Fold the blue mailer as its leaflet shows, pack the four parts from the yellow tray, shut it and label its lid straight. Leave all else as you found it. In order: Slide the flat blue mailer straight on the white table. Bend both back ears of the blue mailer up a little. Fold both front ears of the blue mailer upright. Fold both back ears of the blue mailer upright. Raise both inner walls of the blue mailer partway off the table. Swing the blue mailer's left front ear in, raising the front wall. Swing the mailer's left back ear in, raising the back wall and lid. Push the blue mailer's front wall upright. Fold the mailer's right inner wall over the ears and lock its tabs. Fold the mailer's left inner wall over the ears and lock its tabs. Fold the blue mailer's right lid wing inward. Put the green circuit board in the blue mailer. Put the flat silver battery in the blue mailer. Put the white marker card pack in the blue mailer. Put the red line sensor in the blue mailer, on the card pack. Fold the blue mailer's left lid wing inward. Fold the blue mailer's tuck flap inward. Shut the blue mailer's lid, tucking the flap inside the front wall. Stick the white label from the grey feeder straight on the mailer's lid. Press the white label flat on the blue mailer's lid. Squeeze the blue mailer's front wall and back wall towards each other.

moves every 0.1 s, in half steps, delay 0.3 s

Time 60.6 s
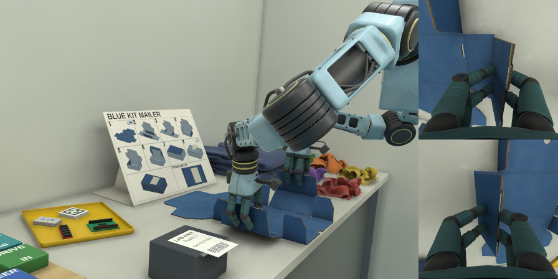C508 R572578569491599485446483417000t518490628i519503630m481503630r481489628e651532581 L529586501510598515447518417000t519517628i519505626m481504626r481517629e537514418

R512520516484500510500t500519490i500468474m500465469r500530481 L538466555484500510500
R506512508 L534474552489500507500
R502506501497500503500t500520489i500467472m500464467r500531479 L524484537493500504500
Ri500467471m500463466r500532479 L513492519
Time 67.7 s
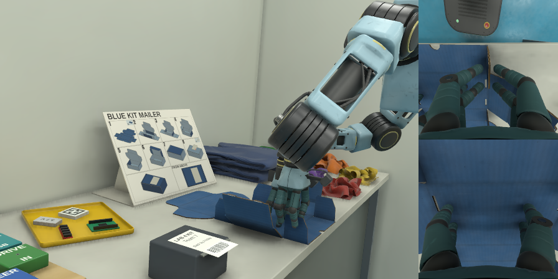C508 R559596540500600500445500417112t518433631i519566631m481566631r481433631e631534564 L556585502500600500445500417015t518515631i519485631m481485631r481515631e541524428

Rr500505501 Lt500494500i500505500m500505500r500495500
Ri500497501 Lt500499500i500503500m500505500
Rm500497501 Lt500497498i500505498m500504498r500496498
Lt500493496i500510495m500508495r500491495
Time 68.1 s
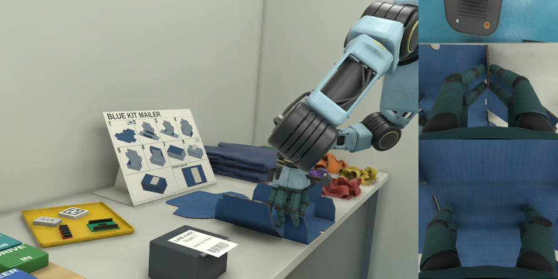C508 R559596540500600500444500417112t518434631i519567631m481567631r481433631e631534564 L556585502500600500445500417002t518508631i519490631m481491631r481508631e541524428

Rr500505502 Lt500491496i500512494m500510495r500489494
L503500503t500494497i500509495m500507496r500493496
L500496506t500494497m500506497r500494497
Ri500497501 L495492509r500495498
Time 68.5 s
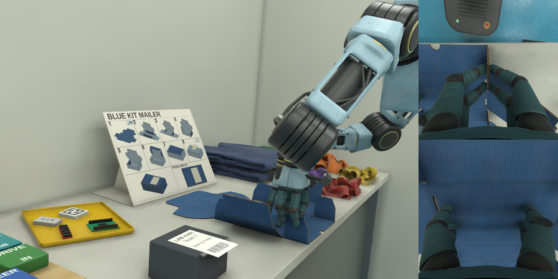C508 R559596540500600500445500417112t518434631i519567631m481567631r481434630e631534564 L556585502500600500445500417000t518507631i519492631m481493631r481505631e541524428

Rm500497501 L486488512
L478484516
L471484520t500493497i500512495m500507497r500493497
Rt500504501r500506502 L466486523t500492496m500510495r500490494
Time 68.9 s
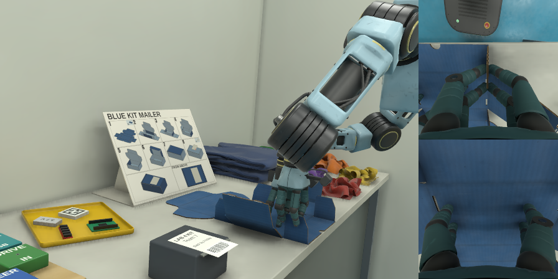C508 R559596540500600500445500417112t518434631i519567631m481566631r481433631e631534564 L556585503500600500445500417000t519506631i519492631m481494630r481504630e541524428

Ri500496502r500506503 L463490526i500513494r500489494
L458496529
Rm500496502r500506503 L458504529
Rt500504502 L456510528
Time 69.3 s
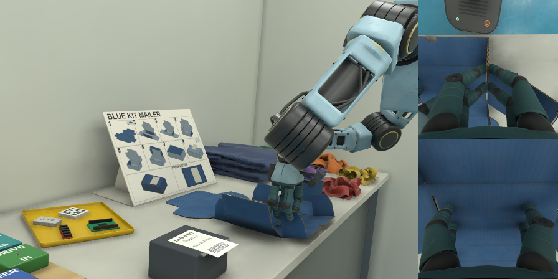C508 R558596540500600500444500417112t519434631i519567631m481567631r481434631e631534564 L552583506500600500445500417000t519506631i519492631m481494630r481504630e540524431

L458518527
L460524528
L466530523
L471534520
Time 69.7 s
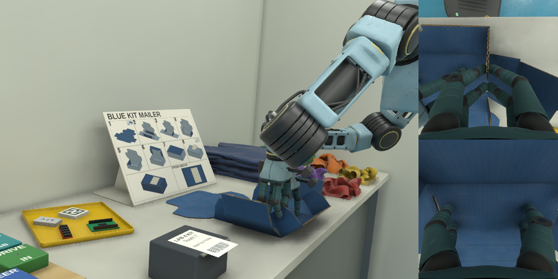C508 R558596540499600500444500417112t519434631i519567631m481567631r481434631e631534564 L545583510500600500445500417000t519506630i519492631m481493630r481505630e538524434

Ri500495502 L477530514
Rr500507502 L487520509
hold
hold
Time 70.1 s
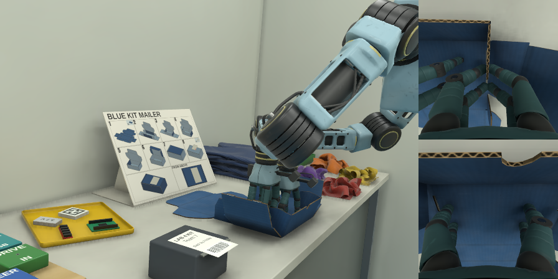C508 R558596540499600500444500417112t519434631i519567631m481566631r481434631e631534564 L539587514500600500445500417000t519506630i519492631m481493630r481505630e538525438

hold
Rm500495501 L500500500500500500500t499493497i501513494
Ri500494502 Li501513494
Li501513494
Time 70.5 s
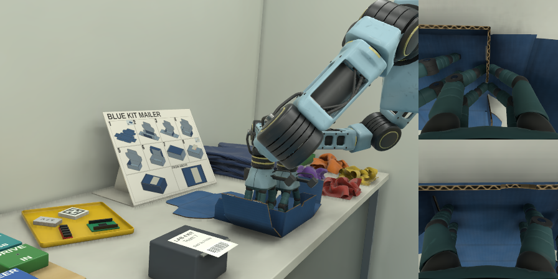C508 R558596540500600500444500417112t519434631i519567631m481566631r481434631e631534564 L538589515500600500445500417000t519506630i519492631m481493630r481505630e538526439

Li501513494
Lt499494498i501511495m500509496r500490496
Rm500495502 Lt500497499i501505498m500504498r500496498
Lt500501500i500499500m500499500r500501500
Lt500503500i500497500m500497500r500503500
Ri500494502 Lt500505500i500495500m500496500r500504500
R506516500500498500500 Lt500515500i500486500m500487500r500515500
Lt500515500m500486500r500516500
Rm500495502
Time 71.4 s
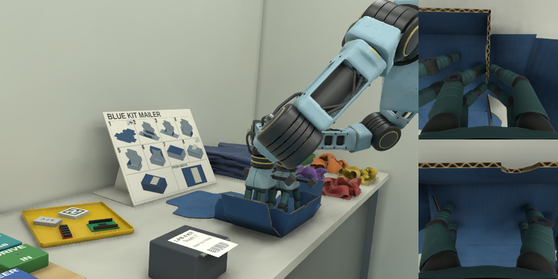C508 R558596540500600500444500417112t519434631i519566631m481566631r481434631e631534564 L537589515500600500445500417002t519508631i519490631m481492631r481507631e538526439

Rm500495503 Lt500504500m500494500
Lr500503500
L499498502
L476486518
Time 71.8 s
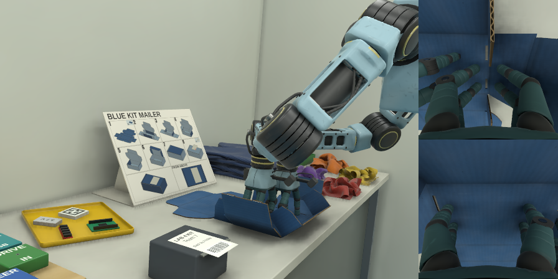C508 R558596540500600500444500417112t519434631i519566631m481566631r481434631e631534564 L537590515500600500445500417029t519523631i519478631m481479631r481521631e538526439

L444468539
Ri500494503 L413468559
L401478566
L422492549
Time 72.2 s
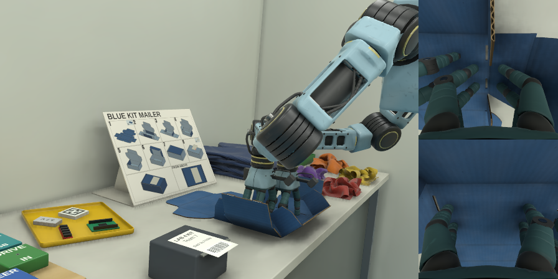C508 R558596540499600500444500417112t519434631i519566631m481566631r481434631e631534564 L537589516500600500445500417032t519524631i519476631m481477631r481524631e538526440

Ri500493502 L456498526
hold
Rt499504501m500495501
hold
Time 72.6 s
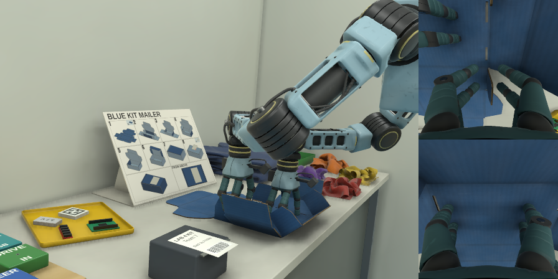C508 R558596540499600500444500417112t519434631i519566631m481566632r481434631e631534564 L522585526501600500445500417032t519524631i519476631m481476631r481524631e534524451

hold
hold
Rt500504502
Rm500495502r500508503
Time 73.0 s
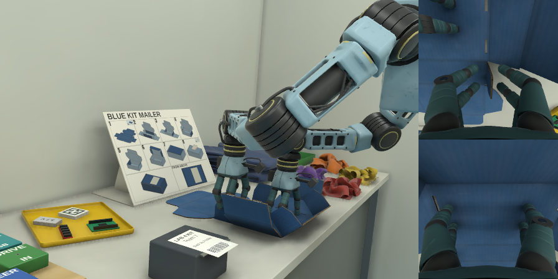C508 R558596540499600500444500417112t518434631i519566631m481566631r481434631e631534564 L520585526500600500445500417032t519524631i519476631m481476631r481524631e534523452

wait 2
Lm500506502r500493501
Lm500514496r500486496
Lm500514496r500486496
Lm500514495r500486495
Lm500513494r500487494
Lm500513493r500487493
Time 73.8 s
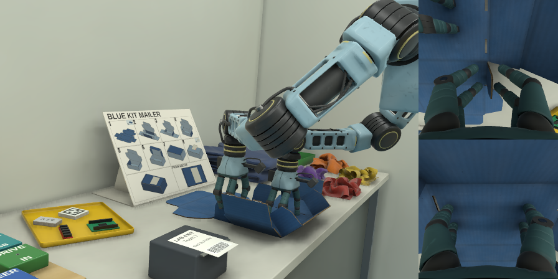C508 R558596540499600500444500417112t518434631i519566631m481566631r481434631e631534564 L520585526500600500445500417032t519524631i519476631m481485630r481515630e534523452

Lm500513493r500487493
hold
hold
Ri500493503
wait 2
Rt500505502
hold
Rr500509503
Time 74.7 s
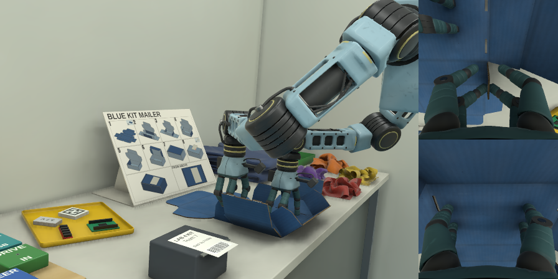C508 R558596540500600500444500417112t519434631i519566631m481566631r481434631e631534564 L520585526500600500445500417032t519524631i519476631m481493626r481507627e534523452

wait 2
L509492499
L516488496
L524484491
Rm500495503 L527484485
L531486480
Rr500508503 L536488478500502500500
Rm500494502 L541494475
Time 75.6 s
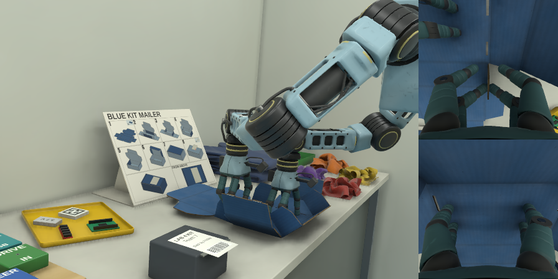C508 R558596540500600500444500417112t519434631i519566631m481566631r481434631e631534564 L522584526500600500445500417032t519524631i519476631m481493627r481507627e534524451

L544500474
R503518503 L544508474
L544514474
Rt500504501 L539520474
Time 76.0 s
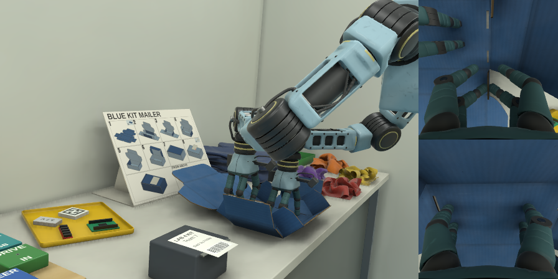C508 R559596540500600500445500416112t519434631i519566631m481567632r481434631e631534564 L527582522500600500444500417032t519524631i519476631m481493627r481508627e534524446

L536526478
L531528480
Rm500494501 L526530483
Rt500504502 L519528487
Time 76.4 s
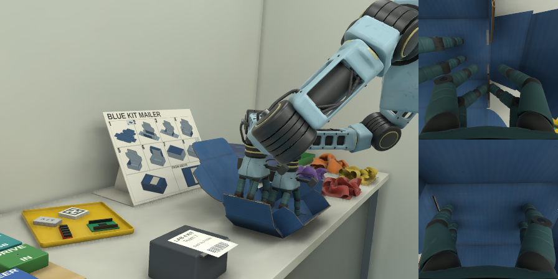C508 R559596540500600500445500416112t519434631i519566631m481566631r481434631e631534564 L534584518500600501444500417032t519524631i519476631m481493627r481507627e536524442

Ri500492502r500508502 L513526491
Rt500504502m500494502 L510518495
hold
L502508499
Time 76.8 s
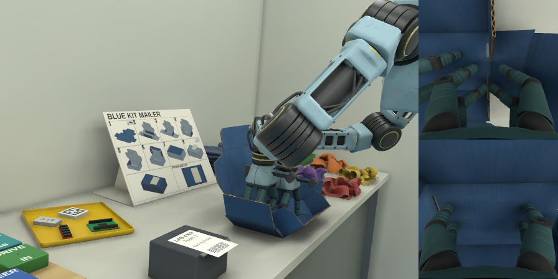C508 R559596539499600500445500416112t519434631i519566631m481566631r481434631e631534564 L538588515500600501444500417032t519524631i519476631m481493626r481507627e538525439

hold
hold
R515474498487500509500t500513500i500485501m500485501r500515501
R528434492474500517500i500486501m500486501r500514501
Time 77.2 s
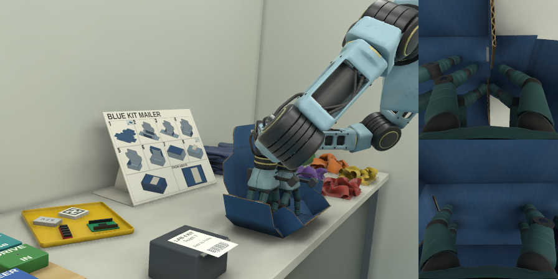C508 R559596539500600500445500416112t519434631i519566631m481566631r481434631e631534564 L539590514500600501444500417032t519524631i519476631m481493626r481507627e538526439

R539406481467498527500t500511500i500489500m500488500r500512500
R544406472467496532500t500510499i500491499m500490499r500509499
R545432461472494536500t500511499i500490499m500490499r500510499
R544456453478494539500t500511500i500490500m500489500r500511500
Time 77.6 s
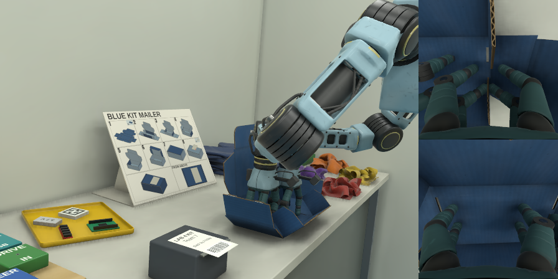C508 R560592539496600495445493417095t518444632i519555632m481556632r481445632e635535566 L539590514500600501444500417032t519524631i519476631m481493626r481507626e538526438

R541476448481494542500t500513500i500488500m500488500r500512500
R543488442483492543500t500513500i500488500m500488500r500512500
R541496441484492545500t500512500i500488500m500488500r500512500
R541500439486492546500t500512500i500488500m500488500r500512500
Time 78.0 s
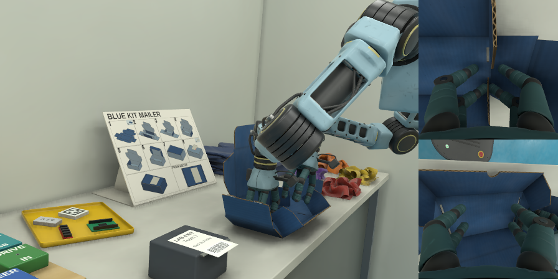C508 R567579533477595478451469418072t519457631i519544631m481544631r481456631e651537571 L539590515500600501444500417032t519524631i519476631m481493626r481507626e538526438

R538506436488492547500t500512500i500488500m500488500r500512500
R536512429490492545500t500512500i500488500m500488500r500513500
R528526421496492547500t500512500i500487500m500487500r500513500
R521542410501492546500t500505500i500488500m500489500r500508500
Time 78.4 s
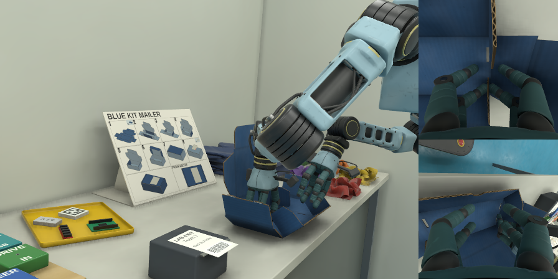C508 R573578523454583468465451420043t519472631i519531631m481530631r481470631e668537571 L539590515500600501444500417032t519524631i519476631m481493626r481507626e538526438

R511558401507492546500t500504500i500494500m500494500r500506500
R506566399512494541500t500505498i500492497m500492497r500509497
R504550424510496530500t500516493i500479489m500479489r500523489
R505528457t500500501i500499500m500499500r500501500
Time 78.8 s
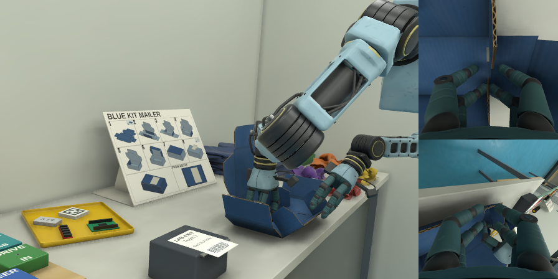C508 R577581510436567463484441421014t519486631i519516632m481516631r481484631e680536565 L539590515500600500444500417032t519524631i519476631m481493626r481507626e538526438

R504508487503498505500m500505503
R502502499t500495502
hold
hold
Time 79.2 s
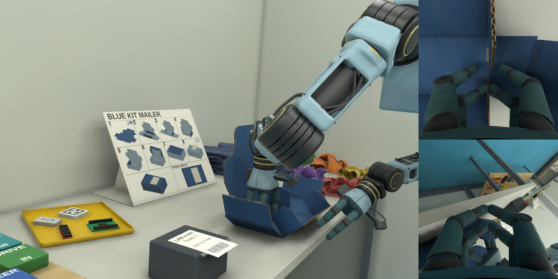C508 R577590497425556465497444417000t519493629i519506628m481507628r481494628e683538551 L539590514500600501444500417032t519524631i519476631m481493626r481507626e538526439

hold
R478502512501502502500 L503508497
R456504522503502505500 L506512495
R450496527505502510500r500499500
R460486521509500513500 L505510497
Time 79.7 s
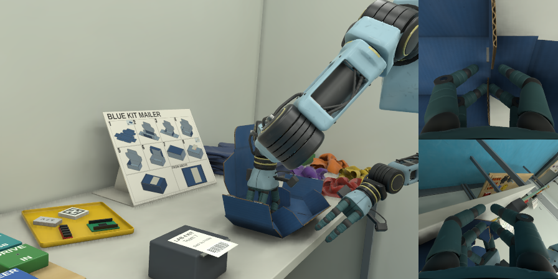C508 R577590497425556464498444417007t519488631i519511631m481511631r481489631e683538551 L539590515500600500444500417032t519524631i519476631m481493626r481507626e538526439

R469478520510500514500 L502506499
R471478518509500513500
R471480520
R471486518
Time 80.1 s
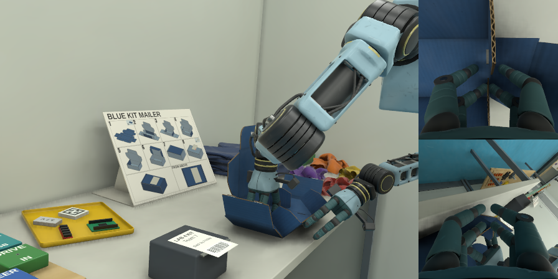C508 R570589500422553467500446416007t519488631i519512631m481511631r481488631e679540552 L539591514500600500444500417032t519524631i519476631m481493626r481507626e539526438

R476490516r500499501
R481494513
R487496509
Rr500497501
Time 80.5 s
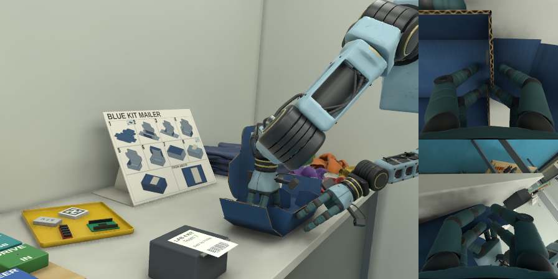C508 R565586504419550468503450414007t519488631i519512631m481511631r481489630e676540553 L539591514500600500444500417032t519524631i519476631m481493626r481507626e539526438

hold
hold
Rr500496502 Lt500492500i500509500
Lt500484499i500514496
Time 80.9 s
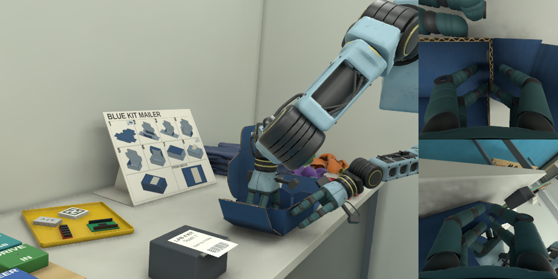C508 R563585505419550469503450414007t519488631i519512631m481511631r481490630e674541555 L539591514500600500444500417032t519524631i519476631m481493626r481507626e539526438

Lt500480495i500514496
Rr500496501 Lt500480492i500514495
Lt500481491i500513494
Rr500496501 Lt500482490i500513494
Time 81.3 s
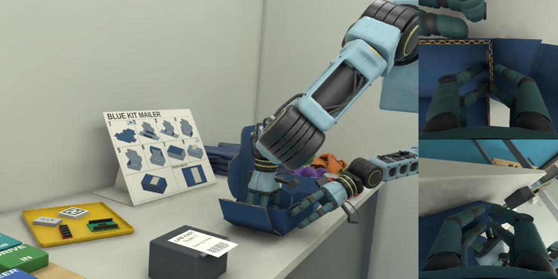C508 R563585505419550469503450414007t519488631i519512631m481511631r481489631e674541555 L539591514500600500444500417011t519513630i519485630m481493626r481507626e539526438

Lt500481487
Lt500480485
Rr500496501
hold
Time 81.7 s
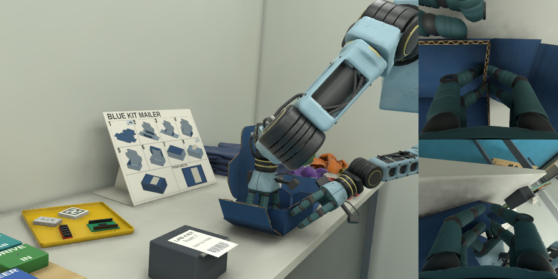C508 R563585505419550469503450414007t519488631i519512631m481511631r481488631e674541555 L539591514500600500444500417000t519501626i519488629m481493626r481507626e539526438

hold
R541494504499500496500t500494500i500507500m500507500r500490501
R579486509499502489500t500482500i500519500m500519500r500476500
R603480531496504478500t500478500i500522500m500522499r500469498e581464537
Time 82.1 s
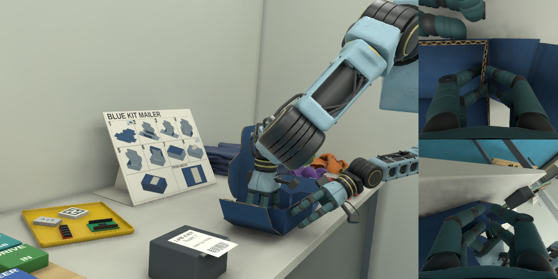C508 R563585505419550469503450414007t519488631i519512631m481511631r481488631e674541555 L539591514500600501444500417000t519499625i519486629m481493626r481507626e539526438

R599474553493506469500m500517500r500483499e568456558
R589474573491508462500r500496500e549452578
R580474581490508457500m500504500e537446584
R577476584490508457500r500503500
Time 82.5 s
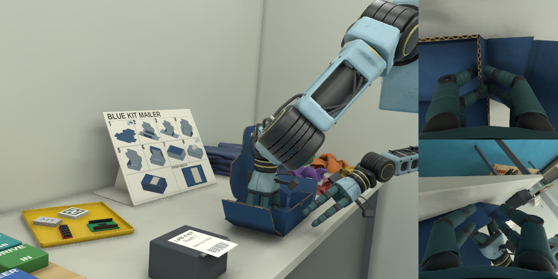C508 R575583509423556469497449414044t519469631i519529631m481529631r481464631e683537557 L540591514500600501444501417000t519498624i519485629m481493626r481507627e539526438

R575476583488508457500r500502500
R573478591488508459500
R566482599486506462500
R554488611485502473500
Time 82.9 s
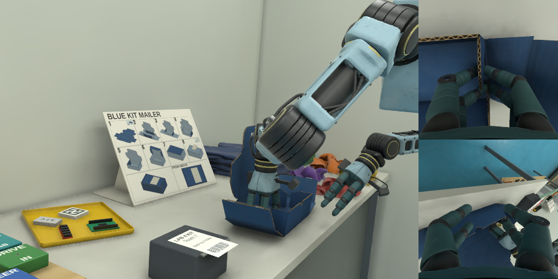C508 R589579522437571469480446418054t519465631i519535631m481535631r481464631e690529571 L540591514500600500444500417000t519498624i519484629m481493626r481507627e539526438

R539494619482498482500
R525498625481496494500
R515502630479496500500
R508504632480498504500
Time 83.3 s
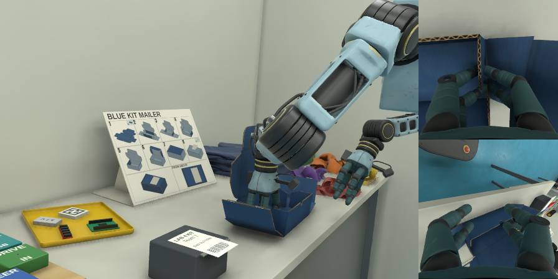C508 R600576539451579464467445423054t519465631i519535631m481535631r481465631e694514586 L540591514500600500444500417000t519498624i519484629m481493626r481507627e539526438

R500506632479498508500
R483512624478496512500
R463520616476494518500
R439530603475494522500
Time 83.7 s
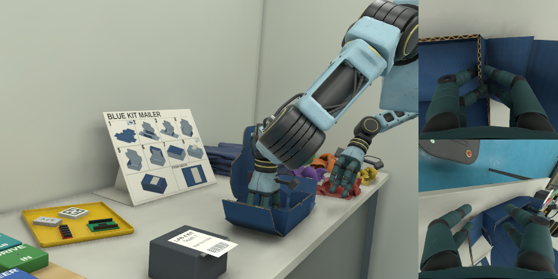C508 R602577561453575454469437429054t519465631i519535631m481535631r481465631e695499596 L540591514500600500444500417000t519498624i519484629m481493626r481507627e539526438

R423536589475494526500
R411542580475494528500
R413542567477494527500
R437530543484496518500
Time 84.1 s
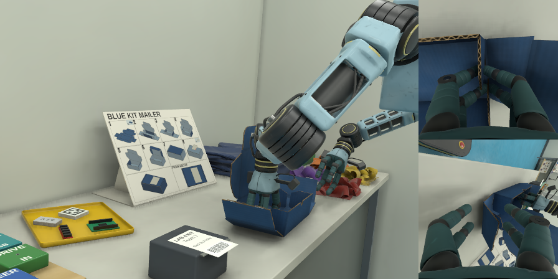C508 R596580581448562442478424439054t519465631i519535631m481535631r481465631e690505595 L540591514500600500444500417000t519498624i519484629m481493626r481507627e539526438

R466516517493498508500m500499500
hold
hold
hold
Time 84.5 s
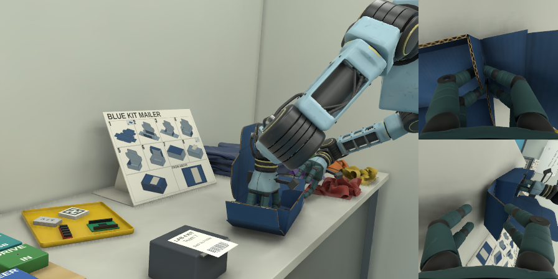C508 R583586592442545433492414449054t519465631i519535631m481536631r481465631e670521592 L540591515500600500444500417000t519497624i519484629m481493626r481507627e539526438

Rm500498500
hold
R499500496
hold
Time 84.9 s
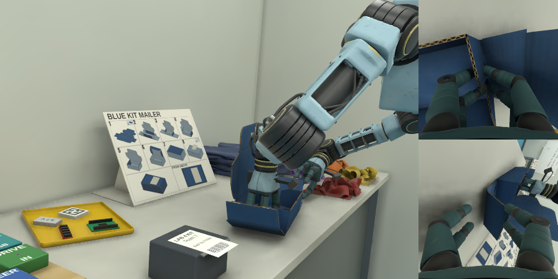C508 R582587592442546433492414449054t519465631i519535631m481536631r481465631e668522591 L539591514500600500445500417000t519497624i519484629m481493626r481507627e539526438

Rm500497500
Ri500501501
hold
hold
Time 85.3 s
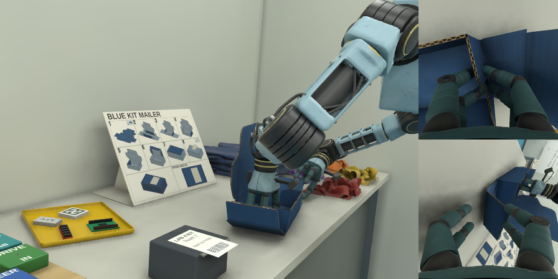C508 R582587592442546433492415449054t519465631i519535631m481536631r481465631e668522591 L539591514500600500445500417000t519497624i519484629m481493626r481507627e539526438

R503496509i500501500
R508494523
R512492535
R516492538
R513494527m500500499
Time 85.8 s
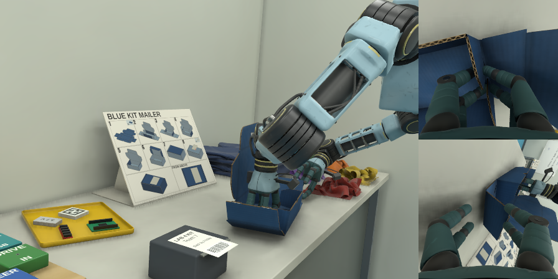C508 R582587592442546433492415449054t519465631i519535632m481535631r481465631e668522591 L539591514500600500445500417000t519497624i519484629m481493626r481507627e539526438

Rm500501500
hold
hold
R501500498507502496500m500501500 L501502498500506500500
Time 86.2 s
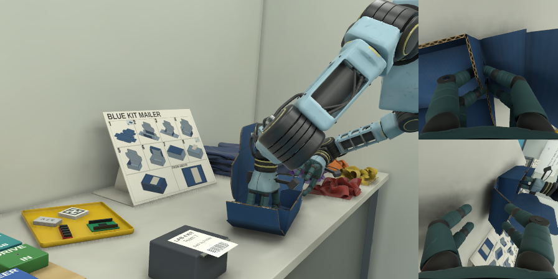C508 R584585598442546433492415449055t519465631i519536631m481534631r481465631e667521592 L540591514500600500445500417000t519497624i519484629m481493626r481507627e539526438

R502502501516504490500 L501502498500510500500
R502502501524506484500i500499500 L501502498500518500500
R503502503529508482500 L501502498498522499500
R503502503531508480500 L499502498498526499500
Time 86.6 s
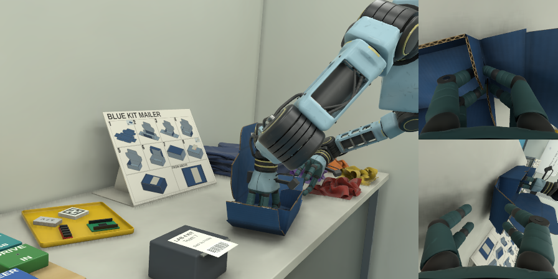C508 R584586599442548434490416447055t519465631i519536631m481535631r481465631e667521593 L540591514500600501443501418000t519497624i519483629m481493626r481508627e539526438

R503502503531508480500 L499502498498526499500
R502502501529508482500 L501502498500522500500
R502502501523508486500 L501502498499516502500
R502500501516504490500 L501502498499510502500
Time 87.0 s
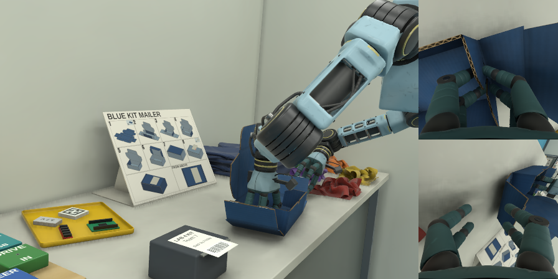C508 R585587600446564446479427435054t519465631i519535631m481535631r481465631e673517594 L539591515500600500434501425000t519496624i519483629m481493626r481508627e538525438

R501500498507502496500
R501498498
hold
hold
